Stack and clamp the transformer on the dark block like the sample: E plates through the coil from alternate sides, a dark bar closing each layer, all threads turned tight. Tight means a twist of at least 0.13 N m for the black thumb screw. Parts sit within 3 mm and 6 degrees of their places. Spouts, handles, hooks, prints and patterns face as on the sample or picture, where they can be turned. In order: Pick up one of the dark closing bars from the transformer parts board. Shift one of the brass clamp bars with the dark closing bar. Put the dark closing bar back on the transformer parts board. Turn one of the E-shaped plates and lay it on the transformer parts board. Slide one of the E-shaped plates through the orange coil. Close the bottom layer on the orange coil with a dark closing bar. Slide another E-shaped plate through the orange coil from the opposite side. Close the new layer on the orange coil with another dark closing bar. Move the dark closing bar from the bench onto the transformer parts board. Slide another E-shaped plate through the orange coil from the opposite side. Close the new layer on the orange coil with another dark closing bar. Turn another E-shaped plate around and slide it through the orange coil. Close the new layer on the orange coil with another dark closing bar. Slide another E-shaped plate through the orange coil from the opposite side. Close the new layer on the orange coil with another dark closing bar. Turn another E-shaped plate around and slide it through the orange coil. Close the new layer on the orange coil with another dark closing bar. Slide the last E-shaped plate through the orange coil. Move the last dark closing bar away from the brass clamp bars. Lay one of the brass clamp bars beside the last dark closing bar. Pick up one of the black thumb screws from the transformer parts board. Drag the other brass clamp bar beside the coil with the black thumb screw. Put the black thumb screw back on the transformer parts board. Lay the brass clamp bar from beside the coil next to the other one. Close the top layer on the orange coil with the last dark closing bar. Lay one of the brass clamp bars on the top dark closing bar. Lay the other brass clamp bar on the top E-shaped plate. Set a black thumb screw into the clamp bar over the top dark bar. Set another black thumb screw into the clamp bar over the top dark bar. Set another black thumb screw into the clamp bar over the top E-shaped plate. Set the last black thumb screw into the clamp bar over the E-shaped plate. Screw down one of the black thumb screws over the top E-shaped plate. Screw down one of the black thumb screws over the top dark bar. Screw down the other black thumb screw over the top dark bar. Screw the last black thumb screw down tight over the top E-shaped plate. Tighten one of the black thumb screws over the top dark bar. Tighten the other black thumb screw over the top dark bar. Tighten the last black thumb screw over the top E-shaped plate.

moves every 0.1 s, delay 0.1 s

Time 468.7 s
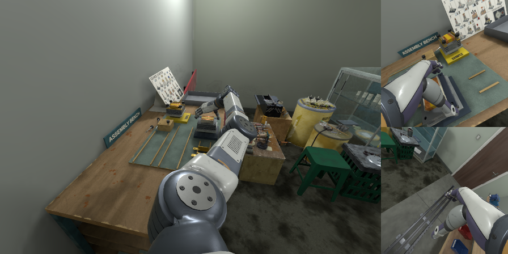C531 R642569246500600500599500512096t515488623i521606624m504606625r487607622l472604602e595546166 L526610464502595531596507471096t516520619i521388621m503394623r488392621l472390598e538571359 E583531

hold
Lm501501502
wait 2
L502496499t499497501m500496497r500493497
L503491498
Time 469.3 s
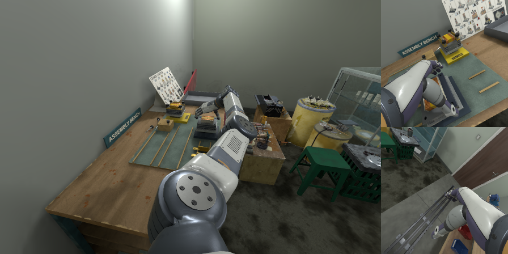C531 R642569246500600500599500512096t515488623i521606624m504606625r487607622l472604602e595546166 L526610464502595531596507472096t516521619i521388621m504392625r488394621l472390598e538571359 E583531

L502489491
L499490483
L496494474
L494497467e535514470
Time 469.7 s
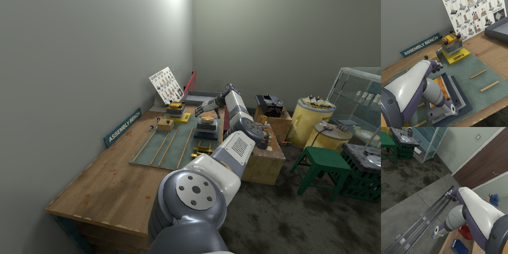C531 R642568246500600500599500512096t515488623i521606624m504606625r487607622l472604602e595546166 L526606460502595531596507471096t515518620i521388621m504388622r488388618l472390598e544572355 E583531

L492500459
L491500453
L490500449
L490502447499500500500
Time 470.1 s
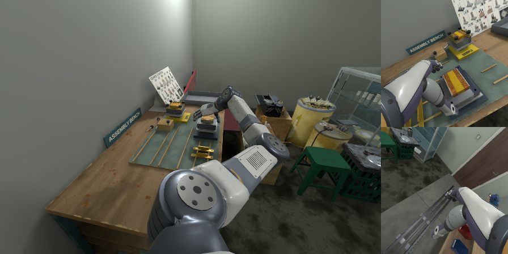C531 R642568246500600500599500512096t515488623i521606624m504606625r487607622l472604602e595546166 L523605444503595532595507471096t515518620i521388621m504388622r488387618l472390598e558579341 E583531

L490513451
L491525458e515518464
L493531465
L495530472
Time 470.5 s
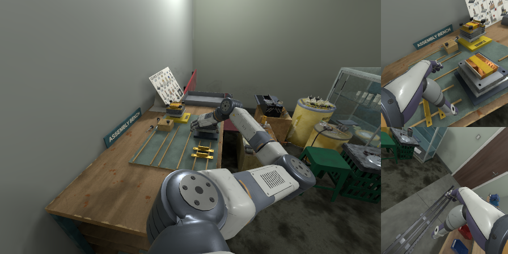C531 R642568246500600500599500512096t515488623i521606624m504606625r487607622l472604602e595546167 L519611424503595531595507471096t515518620i521388621m504388622r488387618l472390598e567586324 E583531

L496527478
L496522483
L498516489
L499511495
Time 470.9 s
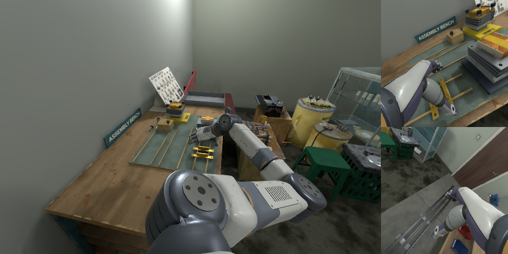C531 R642568246500600500599500512096t515488623i521606624m504606625r487607622l472604602e595546166 L517622414503595531595507471096t515518620i521388621m504388622r488387618l472390598e569593315 E583531

L500507499
L500504500
hold
hold
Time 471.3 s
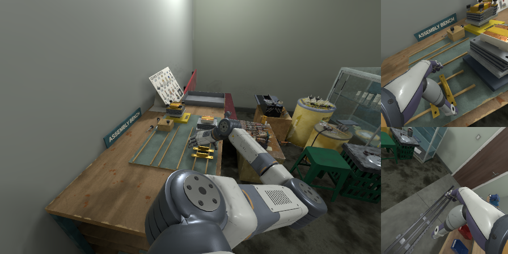C531 R642568246500600500599500512096t515488623i521606624m504606625r487607622l472604602e595546166 L517625412503595531595507471096t515518620i521388621m504388622r488387618l472390598e569595313 E583531

hold
L500504499
L500508499
L500510499500501500500
L500509500
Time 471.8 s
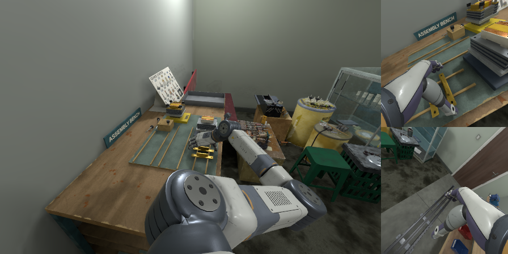C531 R642568246500600500599500512096t515488623i521606624m504606625r487607622l472604602e595546166 L517627412503595531595507471096t515518620i521388621m504388622r488387618l472390598e568596312 E583531

L499506500
L498503501
L498501501
hold
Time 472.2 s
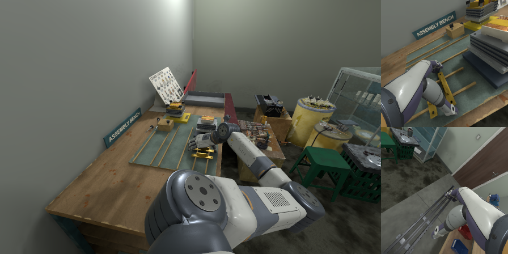C531 R642568246500600500599500512096t515488623i521606624m504606625r487607622l472604602e595546166 L516630412503595531595507470096t515518620i521388621m504388622r488387618l472390598e568597312 E583531

hold
Lm500506502
Lm500509502
Lm500509501
Lm500509501
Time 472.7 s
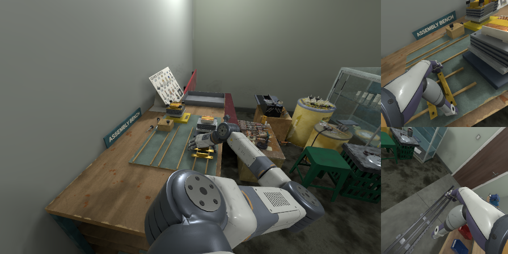C531 R642568246500600500599500512096t515488623i521606624m504606625r487607622l472604602e595546166 L516630412503595531595507470096t515518620i521388621m504395623r488387618l472390598e568597312 E583531

Lm500509501
Lm500509500
Lm499509500
Lm499509500
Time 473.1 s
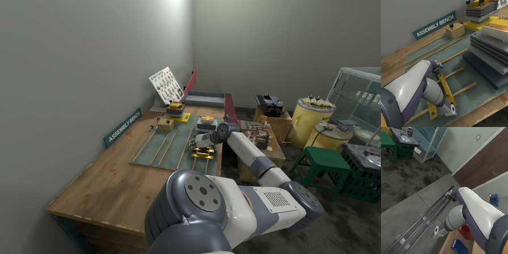C531 R642568246500600500599500512096t515488623i521606624m504606625r487607622l472604602e595546166 L516630412503595531595507470096t515519619i521388621m504401624r488387618l472390598e568597312 E583531

Lm500509500
hold
hold
L500493500
L500483500
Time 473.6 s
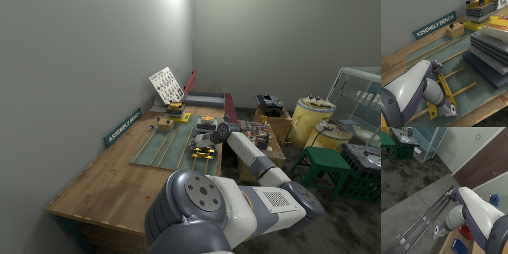C531 R642568246500600500599500512096t515488623i521606624m504606625r487607622l472604602e595546166 L516630412503595531595507470096t516520619i521388621m503402624r488387618l472390598e568597312 E583531

L500472500501499500500
L499464500
L500456500
L500450504e507471513
